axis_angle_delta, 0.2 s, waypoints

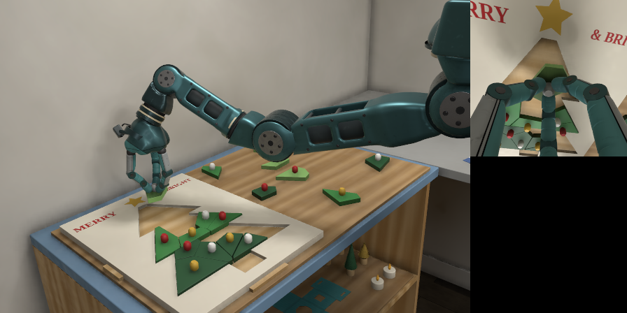R 614 313 92, -1 -1 -100, -25 -97 1, 10, tips 0 -13 152, 11 7 152, -12 7 152. Base. Camera -279 785 566, 72 -58 -39, -64 -76 -6

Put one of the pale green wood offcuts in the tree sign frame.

position: 1.6 1.4 -1.5; rotation: 0.00 -0.09 -1.00 5.5; gripper: 0.0; thumb: 0.0 1.2 -0.6; index: -1.6 -0.8 -0.9; middle: 1.4 -1.0 -0.8
base: 0.0 0.0 0.0
